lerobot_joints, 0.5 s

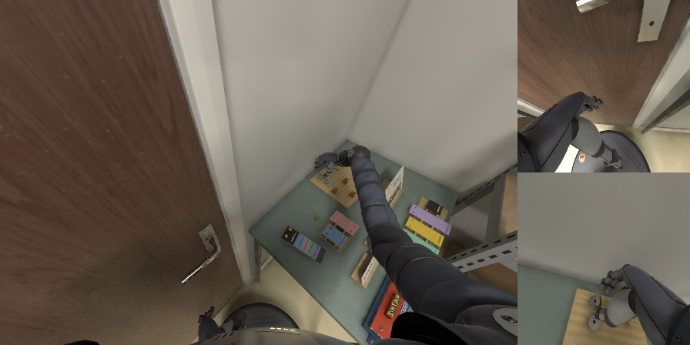R joints 36 19 -1 57 37 -61 -34, 673 -337 61, 3 1 -100, 94 35 3, 29, tips 15 25 124, 23 69 125, 6 69 125, -10 40 66, -22 39 60. L joints -39 18 -53 122 125 84 -47, 166 87 -5, 29 -31 -91, -40 -90 18, 96, tips 15 12 123, 21 -106 124, 4 -106 125, -13 -107 122, -28 -104 102. Torso joints 846. Base. Camera 129 -5 695, 66 -4 -75, -7 -100 0
{"right_j1.pos": 36.0, "right_j2.pos": 19.4, "right_j3.pos": -1.1, "right_j4.pos": 57.5, "right_j5.pos": 37.3, "right_j6.pos": -61.5, "right_j7.pos": -34.4, "right_grip.pos": 30, "right_thumb_x.pos": 14.9, "right_thumb_y.pos": 24.8, "right_thumb_z.pos": 124.3, "right_index_x.pos": 23.5, "right_index_y.pos": 68.7, "right_index_z.pos": 125.2, "right_middle_x.pos": 6.3, "right_middle_y.pos": 68.9, "right_middle_z.pos": 125.3, "right_ring_x.pos": -9.6, "right_ring_y.pos": 40.0, "right_ring_z.pos": 66.1, "right_little_x.pos": -21.5, "right_little_y.pos": 39.0, "right_little_z.pos": 59.6, "left_j1.pos": -38.8, "left_j2.pos": 17.6, "left_j3.pos": -52.9, "left_j4.pos": 121.9, "left_j5.pos": 125.0, "left_j6.pos": 83.7, "left_j7.pos": -46.7, "left_grip.pos": 100, "left_thumb_x.pos": 15.1, "left_thumb_y.pos": 12.0, "left_thumb_z.pos": 123.1, "left_index_x.pos": 21.1, "left_index_y.pos": -105.6, "left_index_z.pos": 124.2, "left_middle_x.pos": 4.0, "left_middle_y.pos": -106.2, "left_middle_z.pos": 125.3, "left_ring_x.pos": -12.6, "left_ring_y.pos": -106.9, "left_ring_z.pos": 121.5, "left_little_x.pos": -28.1, "left_little_y.pos": -104.4, "left_little_z.pos": 102.2, "t1.pos": 846.0, "forward.pos": 0.0, "left.pos": 0.0, "turn_left.pos": 0.0}

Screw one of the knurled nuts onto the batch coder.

{"right_j1.pos": 37.2, "right_j2.pos": 19.1, "right_j3.pos": -1.4, "right_j4.pos": 53.5, "right_j5.pos": 39.0, "right_j6.pos": -59.7, "right_j7.pos": -38.3, "right_grip.pos": 30, "right_thumb_x.pos": 15.1, "right_thumb_y.pos": 25.1, "right_thumb_z.pos": 124.3, "right_index_x.pos": 23.5, "right_index_y.pos": 68.8, "right_index_z.pos": 125.2, "right_middle_x.pos": 6.3, "right_middle_y.pos": 68.9, "right_middle_z.pos": 125.3, "right_ring_x.pos": -9.6, "right_ring_y.pos": 40.0, "right_ring_z.pos": 66.1, "right_little_x.pos": -21.4, "right_little_y.pos": 39.0, "right_little_z.pos": 59.7, "left_j1.pos": -38.7, "left_j2.pos": 17.6, "left_j3.pos": -52.9, "left_j4.pos": 121.9, "left_j5.pos": 125.0, "left_j6.pos": 83.8, "left_j7.pos": -46.8, "left_grip.pos": 100, "left_thumb_x.pos": 15.0, "left_thumb_y.pos": 12.0, "left_thumb_z.pos": 123.1, "left_index_x.pos": 21.1, "left_index_y.pos": -105.6, "left_index_z.pos": 124.2, "left_middle_x.pos": 3.9, "left_middle_y.pos": -106.2, "left_middle_z.pos": 125.3, "left_ring_x.pos": -12.6, "left_ring_y.pos": -106.9, "left_ring_z.pos": 121.5, "left_little_x.pos": -28.2, "left_little_y.pos": -104.4, "left_little_z.pos": 102.2, "t1.pos": 846.0, "forward.pos": 0.0, "left.pos": 0.0, "turn_left.pos": 0.0}
